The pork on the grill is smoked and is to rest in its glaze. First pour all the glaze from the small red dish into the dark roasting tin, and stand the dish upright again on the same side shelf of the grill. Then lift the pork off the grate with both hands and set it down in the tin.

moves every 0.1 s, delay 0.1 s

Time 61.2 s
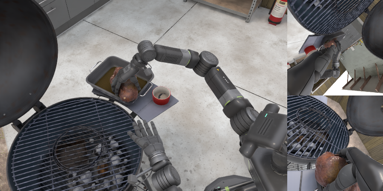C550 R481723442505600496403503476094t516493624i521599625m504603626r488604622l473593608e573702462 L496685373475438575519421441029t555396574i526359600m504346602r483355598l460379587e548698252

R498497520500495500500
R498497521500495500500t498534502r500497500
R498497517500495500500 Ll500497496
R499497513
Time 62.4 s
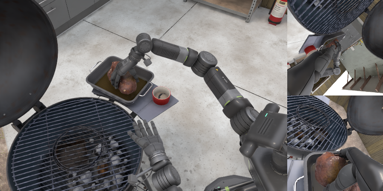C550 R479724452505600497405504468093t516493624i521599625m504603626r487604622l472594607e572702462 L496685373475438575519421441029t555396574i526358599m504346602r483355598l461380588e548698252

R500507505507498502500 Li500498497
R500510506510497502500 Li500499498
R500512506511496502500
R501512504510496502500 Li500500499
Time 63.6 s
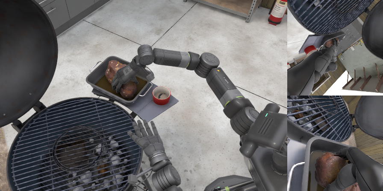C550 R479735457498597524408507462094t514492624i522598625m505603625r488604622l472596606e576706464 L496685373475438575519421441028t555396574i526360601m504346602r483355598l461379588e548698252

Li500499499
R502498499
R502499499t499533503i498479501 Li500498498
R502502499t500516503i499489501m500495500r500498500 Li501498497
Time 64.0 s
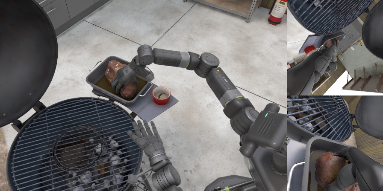C550 R479736457498597524408508462094t514492624i522598625m505603625r488604622l472596606e576706464 L496685373475438575519421441029t555396574i526359600m504346602r483355598l461379588e547698252

R501502500t501500500i501500500m500499500r500499500 Li500499498
Rt501499500i500501500m500501500r500501500l500501500
Rt501499500i500502500m500502500r500502500l500502499 Li500500499
Ri499502500m500502500r500502500l500503499 Li500500499
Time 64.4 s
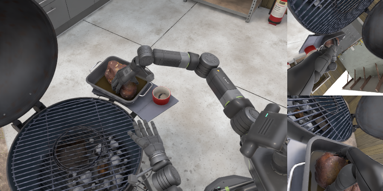C550 R479736457498597524408508462096t514488623i523601625m505605625r488606621l472597606e576706464 L497685373475438575519421441028t555396574i526360602m504346602r483355598l461379588e547698252

Rt500499500i500500501m500502500r500503499l500503499 Li501496495
Rt500494496i499510496m499508496r499505497l500507496
Rt500485492i498513494m499512493r499510494l500511493
Rt503486491i498516492m499512493l499516489
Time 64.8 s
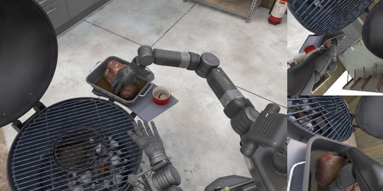C550 R479736457498597524408507462096t514481619i522609622m504612622r488612618l473601604e576706464 L496685373475438575519421441028t555396574i527360601m504346602r483355598l461379588e547698252

Rt500487491i499508495m500505497r500507496 Li500497496
Rt500498499i500502498r500502499l499508494
Rt499503502m500498501
Rt501505504
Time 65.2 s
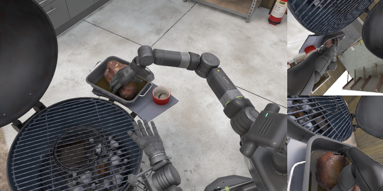C550 R479737457498597523408507462096t515473615i521616618m504618619r488618615l472613596e576706464 L497685373475438575519421441028t555396574i526359601m504346602r483355598l460379588e547698252

Rt502503502
Rt500503501
hold
Rt499501500
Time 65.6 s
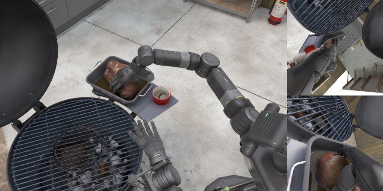C550 R479737457498597523408507462096t515477617i521616618m504617619r488618615l472613596e576706464 L496685373475438575519421441028t555396574i526359601m504346602r483355598l460379588e547698252

hold
hold
hold
hold
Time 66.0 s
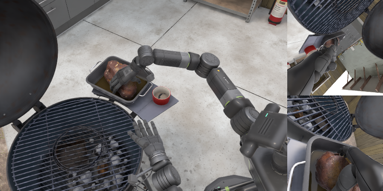C550 R479737457498597523408507462096t515477617i521616618m504617619r488618615l472613596e576706464 L496685373475438575519421441028t555396574i526359601m504346602r483355598l460379587e547698252

hold
R502496498
R502492498 Ll500500499
R502484497e496494498
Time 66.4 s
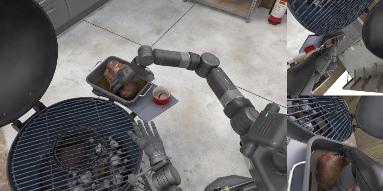C550 R479736457498597523408507462096t515477617i521616618m504617619r488618615l472613596e576706464 L496685373475438575519421441028t555396574i526359601m504346602r483355598l460379588e547698252

R503475496e494491497
R505465494e494489496 Ll499497496
R508457492e493489495
R513452490e495489496
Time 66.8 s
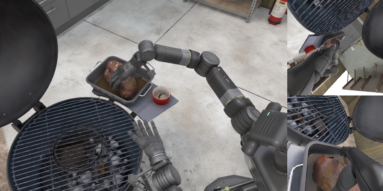C550 R480724455498597523408507462096t515477617i521616618m504617619r488618615l472613596e575703463 L497685373475438575519421441028t555396574i526359601m504346602r483355598l460380589e548698252

R522452489e500490498
R529455488e502493500
R533457488e503496501 Ll500498497
R531462489
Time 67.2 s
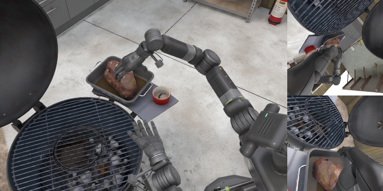C550 R491705450497597523408506462096t515477617i521616618m504617619r488618615l472613596e575700463 L497685373475438575519421441029t555396574i526359600m504346602r483355598l461379588e547698252

R526468491
R520476493
R513484495
R508490497
